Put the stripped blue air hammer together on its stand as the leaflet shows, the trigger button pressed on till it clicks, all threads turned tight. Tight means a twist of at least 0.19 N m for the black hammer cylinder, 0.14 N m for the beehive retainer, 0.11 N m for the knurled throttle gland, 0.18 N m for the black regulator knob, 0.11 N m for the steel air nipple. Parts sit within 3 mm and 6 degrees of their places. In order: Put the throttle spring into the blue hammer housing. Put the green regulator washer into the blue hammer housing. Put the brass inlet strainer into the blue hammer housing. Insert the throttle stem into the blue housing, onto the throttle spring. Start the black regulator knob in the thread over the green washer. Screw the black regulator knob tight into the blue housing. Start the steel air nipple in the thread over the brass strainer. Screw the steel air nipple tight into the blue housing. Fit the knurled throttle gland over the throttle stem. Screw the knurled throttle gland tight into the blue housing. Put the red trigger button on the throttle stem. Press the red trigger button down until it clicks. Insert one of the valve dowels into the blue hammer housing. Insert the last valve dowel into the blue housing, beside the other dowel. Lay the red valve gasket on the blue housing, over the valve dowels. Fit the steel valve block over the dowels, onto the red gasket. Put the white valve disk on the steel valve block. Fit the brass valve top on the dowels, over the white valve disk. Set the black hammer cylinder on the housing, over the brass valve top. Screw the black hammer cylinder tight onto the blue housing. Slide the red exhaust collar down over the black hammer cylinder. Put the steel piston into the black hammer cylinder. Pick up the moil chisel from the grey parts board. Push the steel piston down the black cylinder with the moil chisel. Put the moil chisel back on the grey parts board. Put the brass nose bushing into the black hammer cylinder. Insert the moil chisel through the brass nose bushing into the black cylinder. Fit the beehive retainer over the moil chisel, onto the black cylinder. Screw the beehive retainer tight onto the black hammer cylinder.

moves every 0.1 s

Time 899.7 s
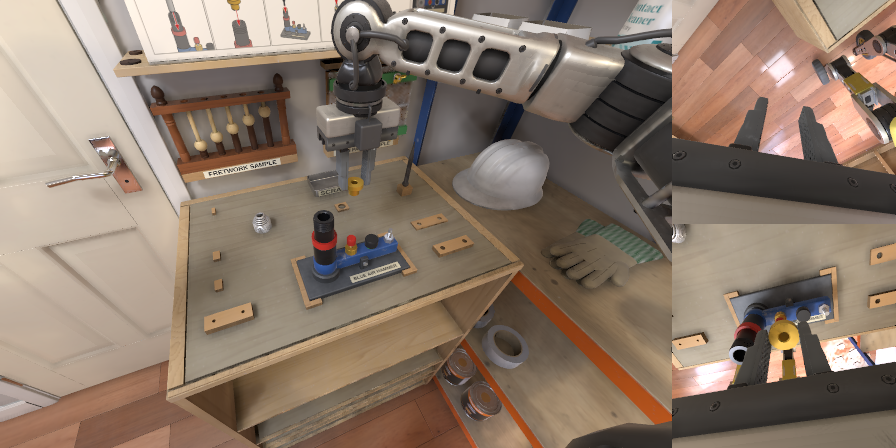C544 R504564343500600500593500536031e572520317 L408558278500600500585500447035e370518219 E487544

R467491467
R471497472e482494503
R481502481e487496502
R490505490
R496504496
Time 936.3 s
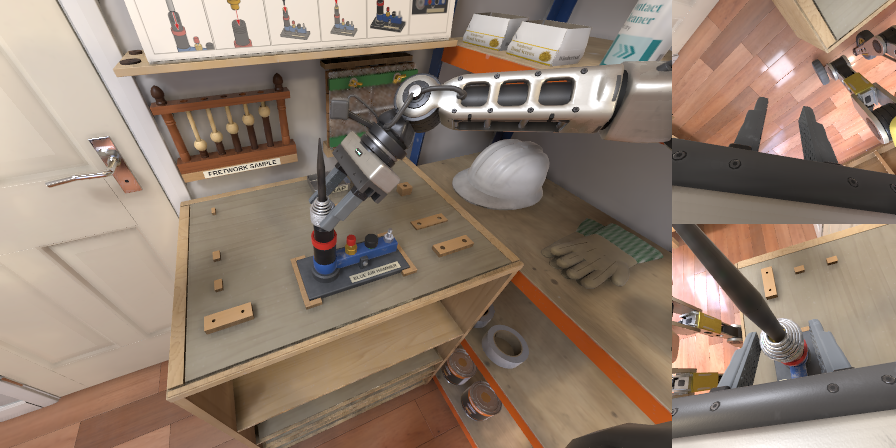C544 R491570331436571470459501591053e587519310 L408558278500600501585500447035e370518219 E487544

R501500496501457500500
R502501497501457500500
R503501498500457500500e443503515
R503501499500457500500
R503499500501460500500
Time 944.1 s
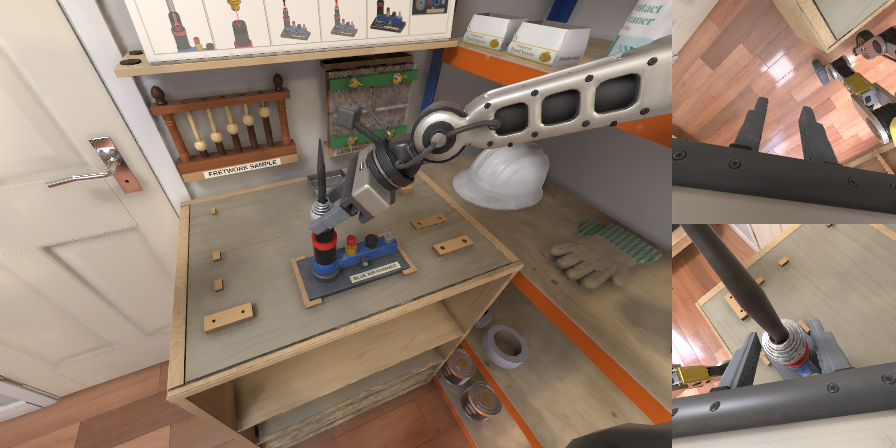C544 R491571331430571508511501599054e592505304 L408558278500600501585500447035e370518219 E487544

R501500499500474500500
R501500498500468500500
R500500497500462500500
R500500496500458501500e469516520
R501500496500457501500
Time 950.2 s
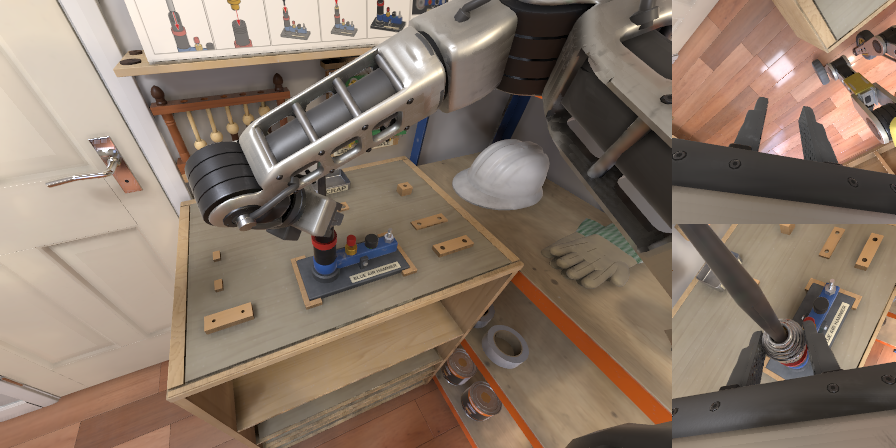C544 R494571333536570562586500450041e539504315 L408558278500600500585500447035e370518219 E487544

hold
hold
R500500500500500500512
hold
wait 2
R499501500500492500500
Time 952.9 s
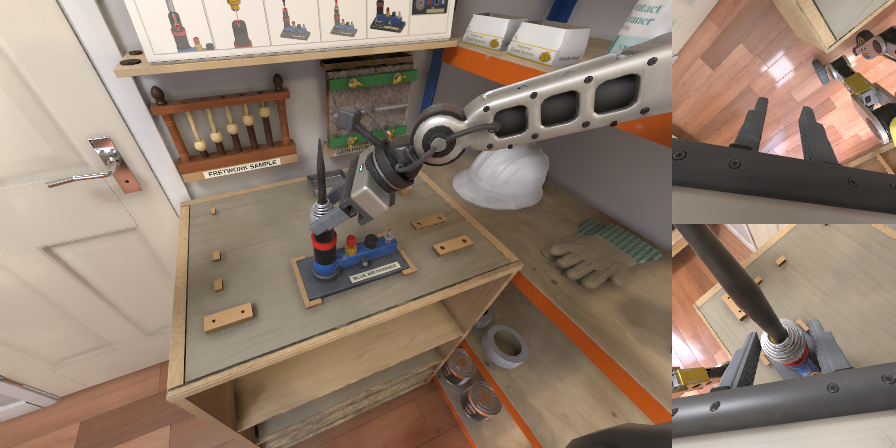C544 R491571332430571509514501599053e592506304 L408558278500600500585500447035e370518219 E487544

R501501499500473500500
R501500498500468500500
R499499497500462501500
R500500496500458501500e468515520
R501500496501457500500
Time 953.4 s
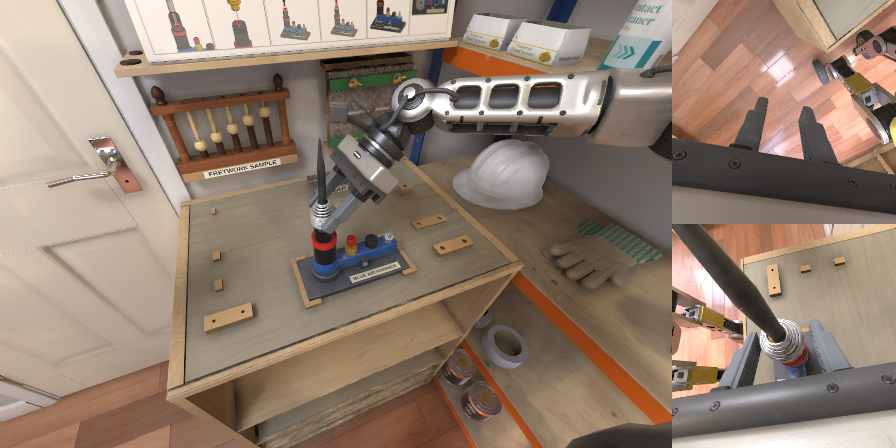C544 R491572330438571465452501588053e585521312 L408558278500600500585500447035e370518219 E487544

R502500497501457500500
R502501498500457500500
R503501499500457500500
R503500499501457500500
R503500499501465499500
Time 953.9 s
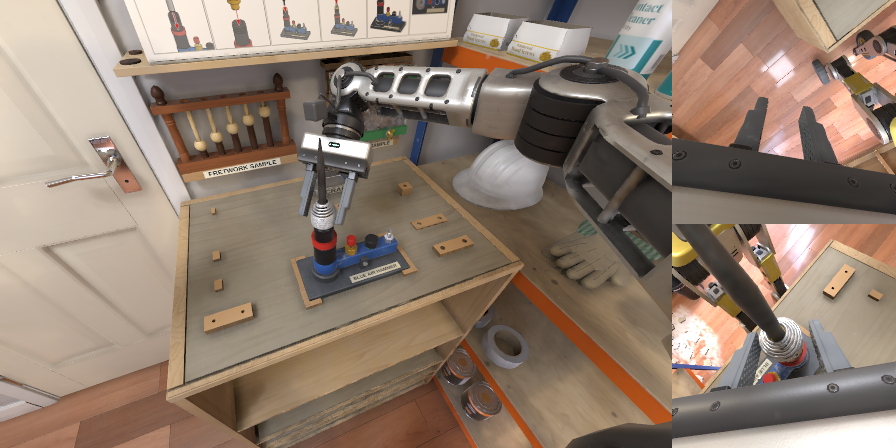C544 R492571329481570432403500526053e556525320 L408558278500600500585500447035e370518219 E487544

R502500500500482499500
R502500500500495499477
hold
hold
hold
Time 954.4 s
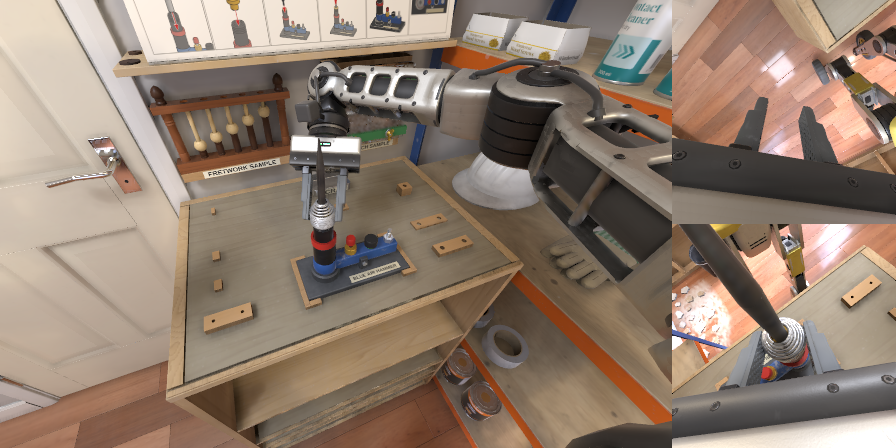C544 R493571329494570429400501510042e549525320 L408558278500600500585500447035e370518219 E487544

R498500501501508501500e510495501
R497501501501524500500
R496501502501536500500
R496501502501540500500
R497501502501540500500
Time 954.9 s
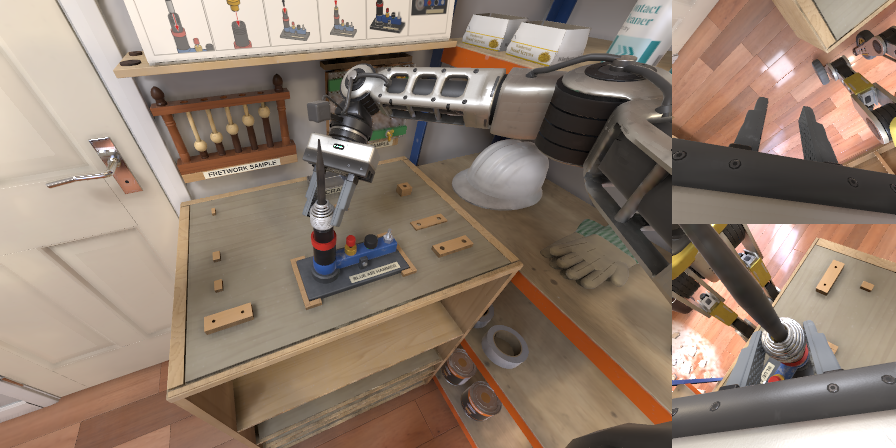C543 R492572329468571437411501546042e568524318 L408558278500600500585500447035e370518219 E487544

R497501503500540500500e551492483
R497501503500539500500
R498501503500539500500
R498501503500539500500
R499502504500538499500e522477483
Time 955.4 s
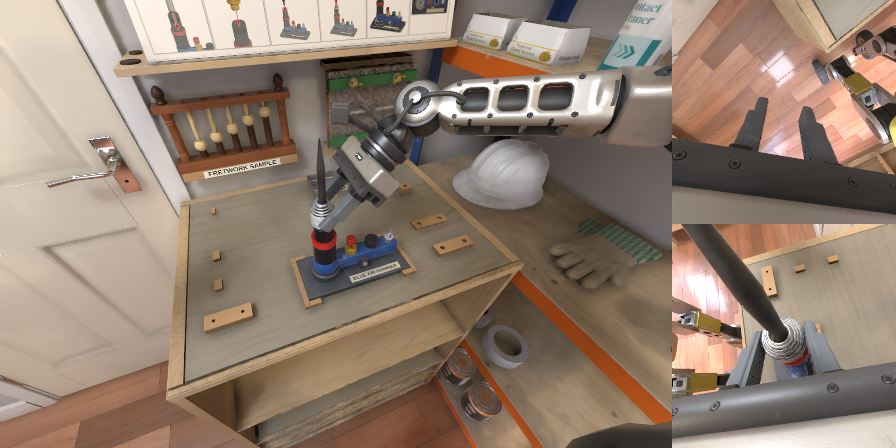C543 R491571331432571480473501596042e591519308 L408557278500600500585500447035e370518219 E487544

R499501503500534500500
R499501502500524500500
R499501502500515500500
R499501501500512500500
R499501501500512500500
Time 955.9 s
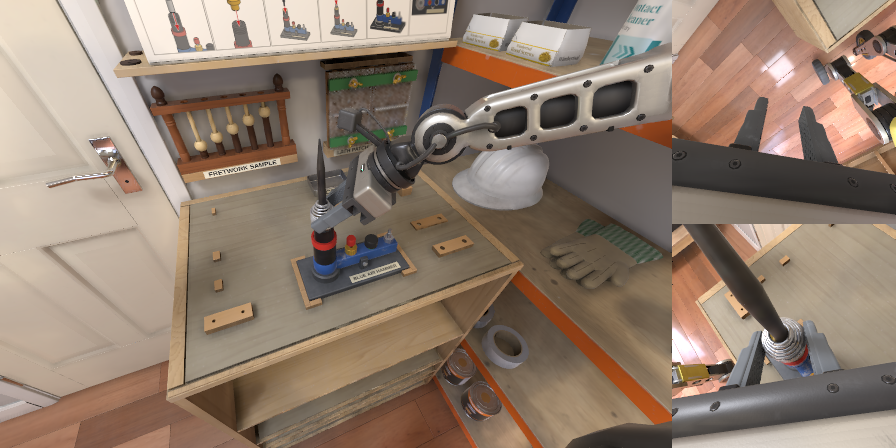C544 R491572332430571511516500599042e593505304 L408558278500600500585500447035e370518219 E487544

R499501502500512499500
R499501501500512499500e476463495
R500501501500512499500
R499502500499511499500e496497501
R499501500499511500500
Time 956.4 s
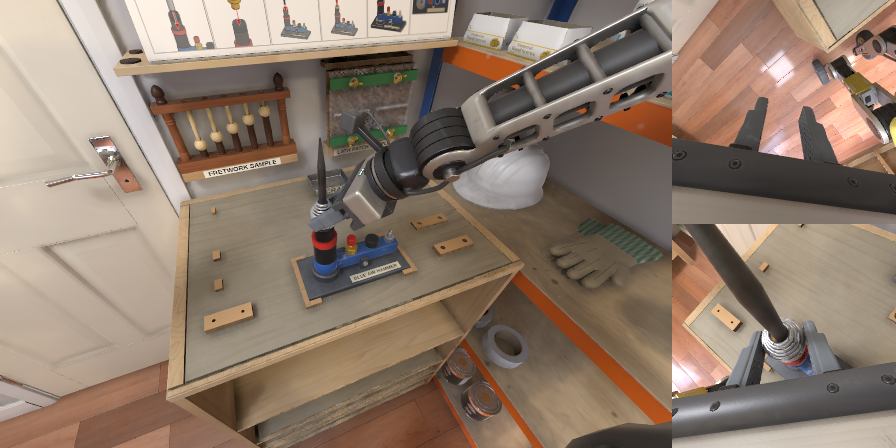C544 R491571332434571526537500593042e586493302 L408557278500600500585500447035e370518219 E487544

R499501501500511500500
R499501501500511500500
R500501501500511500500
R500501501500512500500
R500502501499521499500e489510511
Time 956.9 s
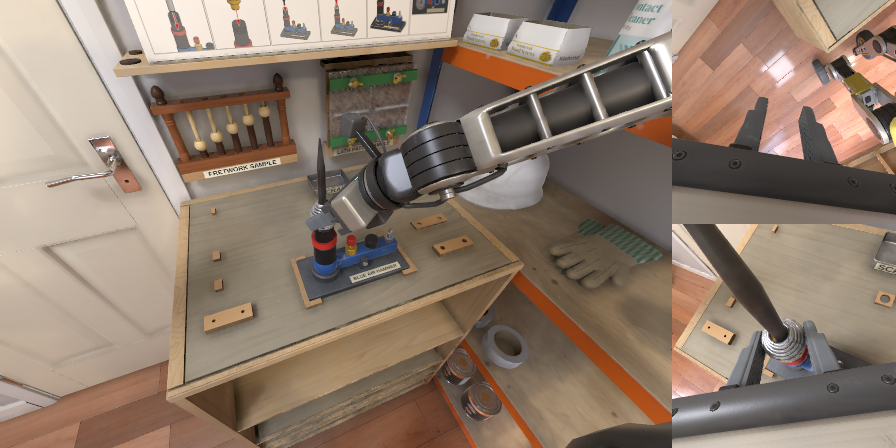C544 R491571332441571539555500583042e589502305 L408558278500600500585500447035e370518219 E487544

R501501502499532500500
R501501502500538500500e460503520
R501501501500540500500
R501501501500540500500e443498517
R501501501500540500500
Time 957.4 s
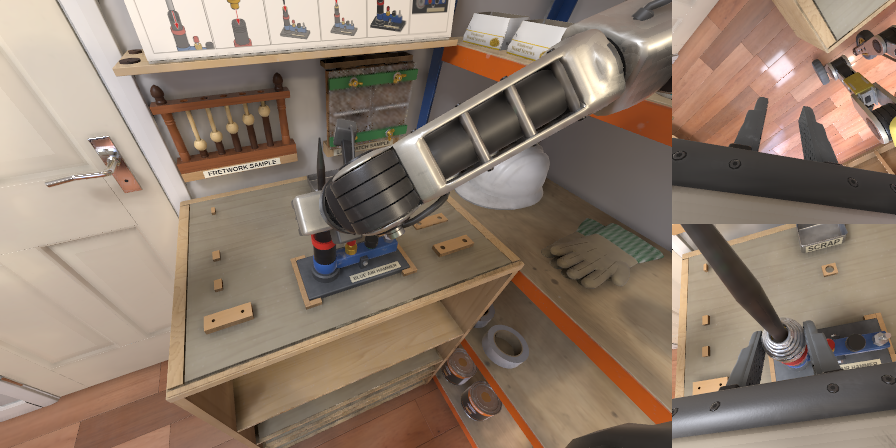C544 R492571333478571567595500530042e568503314 L408557278500600500585500447035e370518219 E487544

R502501500500540500500e445501508
R501501500500539500500e448499503
R501501499500539500500
R501501498500539500500e459506498
R500501498500526500500
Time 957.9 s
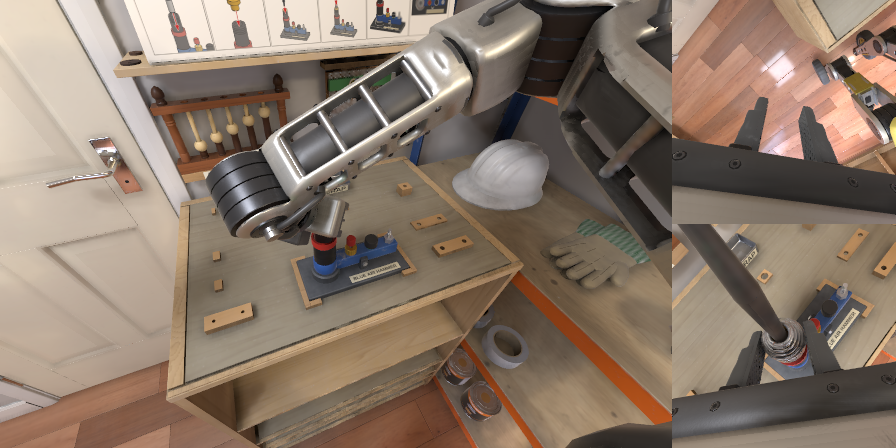C544 R494572333529571564591500458042e542504315 L408558278500600500585500447035e370518219 E487544

R499501499500510500500
R498501499
hold
R499500500
hold
hold
hold
R500500500
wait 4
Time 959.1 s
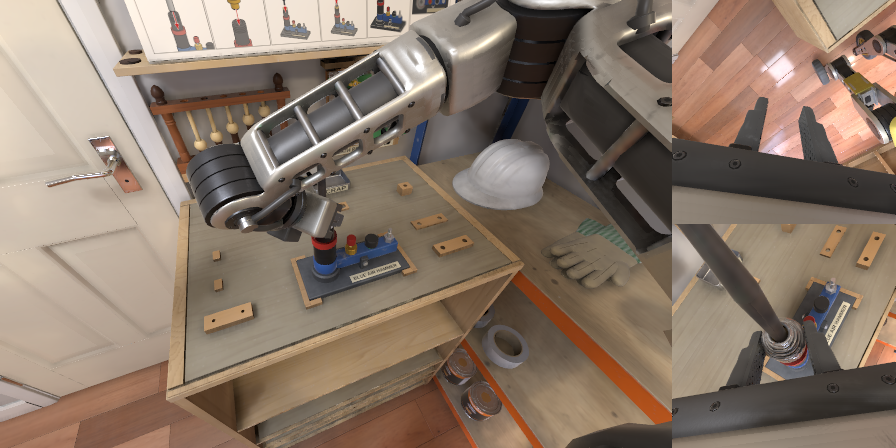C544 R494572333535570562587500451042e540505315 L408557278500600500585500447035e370518219 E487544

R500500500500500500512
hold
hold
hold
R499500500500492500500
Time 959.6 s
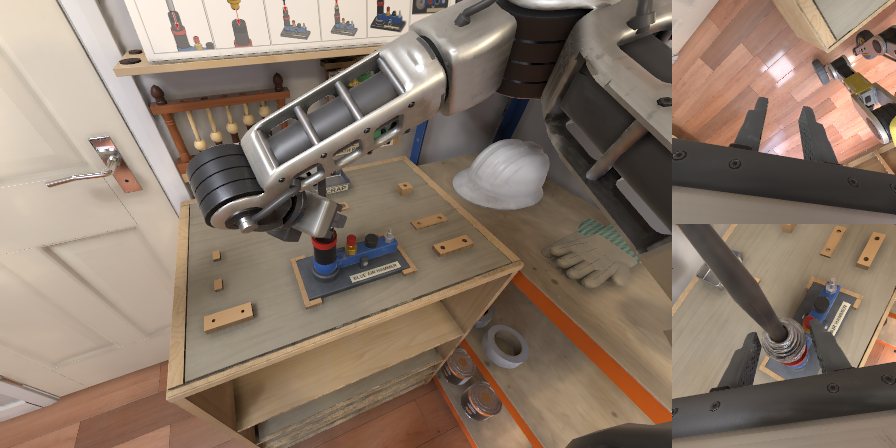C544 R494572333534570562588500452054e540505315 L408557278500600500585500447035e370518219 E487544

R497501501500474501500
R497501501499460500500
R497500500500455500500e549490497
R497500499500455500500
R497500499500455500500e562499490
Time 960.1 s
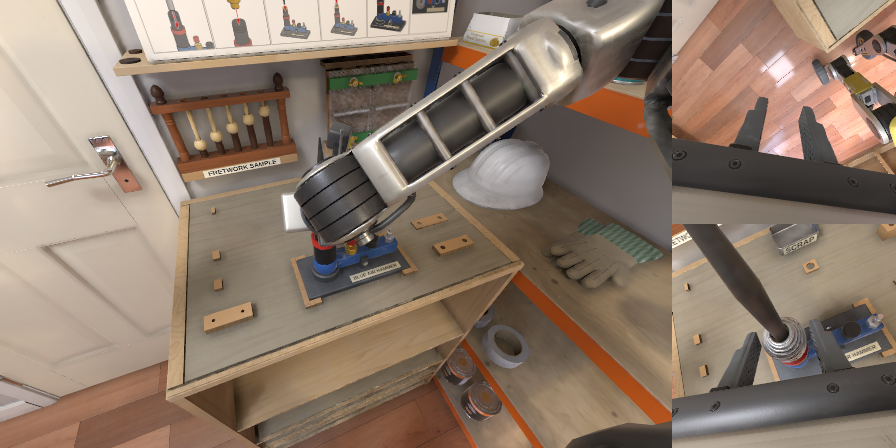C544 R492572333482571568597500525054e561501314 L408557278500600500585500447035e370518219 E487544

R497500499500455500500
R497500498500455500500e558504481
R497500498499457500500
R497500498499462500500e525488481
R497501496500466500500e501471484
